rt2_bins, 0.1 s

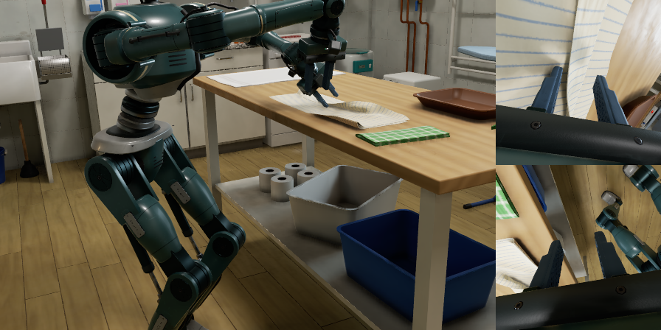R 516 -48 699, -18 20 -96, -71 -71 -1, 40. L 438 418 568, 44 45 -78, 55 55 63, 40. Camera 860 -1364 944, -36 88 -31, 93 37 -5

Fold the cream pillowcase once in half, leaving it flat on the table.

0 128 128 128 128 128 128 162 129 129 128 128 128 128 163
